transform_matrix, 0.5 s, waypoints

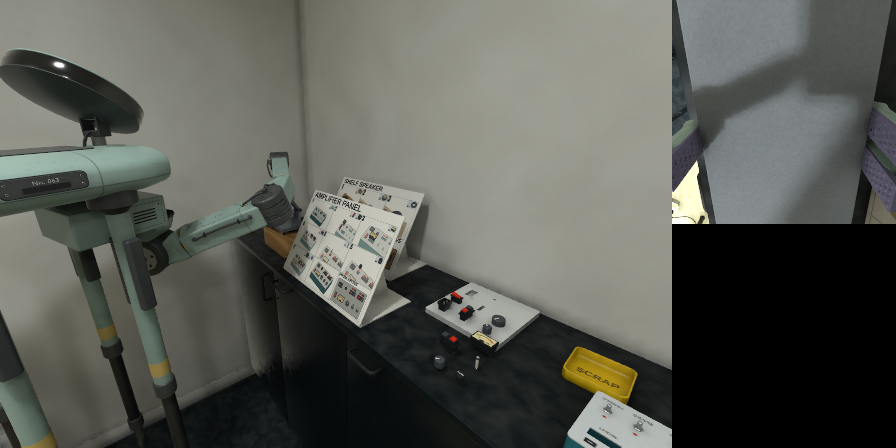R 706 -66 109, 0 0 -100, 92 -39 0, 103. Base. Camera -205 -878 509, 80 50 -32, 52 -85 -2
matrix: 0.389 0.921 0.000 0.706 0.921 -0.389 0.000 -0.066 0.000 0.000 -1.000 0.109; gripper: 0.103
base: 0.000 0.000 0.000

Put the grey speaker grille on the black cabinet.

matrix: 0.389 0.921 -0.001 0.707 0.921 -0.389 0.000 -0.065 0.000 -0.001 -1.000 0.128; gripper: 0.095
